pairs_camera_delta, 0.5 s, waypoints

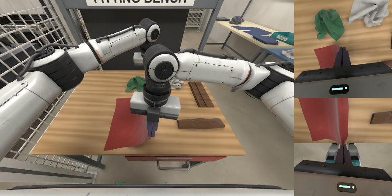R 18 128 365, -3 76 64, 99 13 -11, 2. L 7 -94 561, 0 55 83, 100 0 0, 2. Base. Head 0 49. Camera 1368, 0 -66 -75

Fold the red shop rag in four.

R: position x=+31 y=-11 z=-12 rotation rx=+0.7 ry=-2.7 rz=-3.9 grip=-2 | L: position x=+29 y=-11 z=-13 rotation rx=+0.5 ry=-0.3 rz=-0.4 grip=-2 | base forward=+0 left=+0 turn_left=+0.0 | head pan=+0.0 tilt=-0.1
